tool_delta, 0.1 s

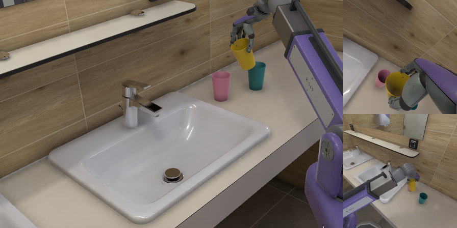R 219 545 1463, -7 99 -8, -60 2 80, 63, tips 15 10 123, 21 90 123, 4 87 124, -12 82 120, -28 83 106. Camera 1662, -3 48 87, 100 6 0

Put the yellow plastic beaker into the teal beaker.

R442516487501518497485t502540488i498479501m501482497r500500500
